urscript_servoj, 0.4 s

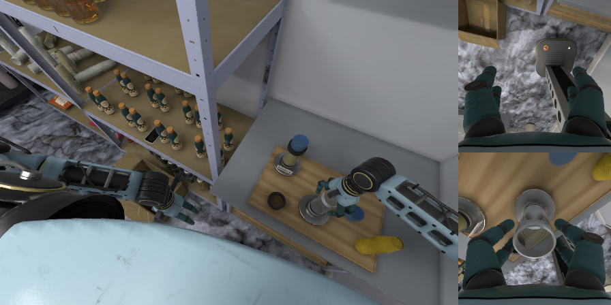R joints 33 57 -62 108 55 -78 -167, 392 -250 148, 0 0 -100, -82 -57 0, 60, tips 18 -38 131, 19 38 131, -19 39 131, -19 -38 131. L joints 22 76 -82 138 32 -67 164, 198 239 134, 0 0 -100, 0 -100 0, 112, tips 19 66 131, 19 -66 131, -19 -66 131, -19 66 131. Torso joints 945. Base. Camera 116 21 779, 48 16 -86, 31 -95 0
servoj([0.5710, 0.9886, -1.0800, 1.8880, 0.9676, -1.3669, -2.9148]) # right
rq_move(118) # right
set_thumb([0.018, -0.038, 0.131]) # right
set_index([0.019, 0.038, 0.131]) # right
set_middle([-0.019, 0.039, 0.131]) # right
set_ring([-0.019, -0.038, 0.131]) # right
servoj([0.3772, 1.3210, -1.4365, 2.4100, 0.5573, -1.1665, 2.8645]) # left
rq_move(0) # left
set_thumb([0.019, 0.066, 0.131]) # left
set_index([0.019, -0.066, 0.131]) # left
set_middle([-0.019, -0.066, 0.131]) # left
set_ring([-0.019, 0.066, 0.131]) # left
set_torso([0.945])
set_base([0.000, 0.000, 0.0000])

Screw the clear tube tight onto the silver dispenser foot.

servoj([0.5179, 0.9701, -1.0139, 1.8842, 0.9466, -1.3919, -2.4517]) # right
rq_move(174) # right
set_thumb([0.018, -0.024, 0.129]) # right
set_index([0.019, 0.018, 0.128]) # right
set_middle([-0.019, 0.019, 0.128]) # right
set_ring([-0.019, -0.018, 0.128]) # right
servoj([0.3769, 1.3212, -1.4368, 2.4106, 0.5564, -1.1666, 2.8651]) # left
set_base([0.000, 0.000, 0.0001])
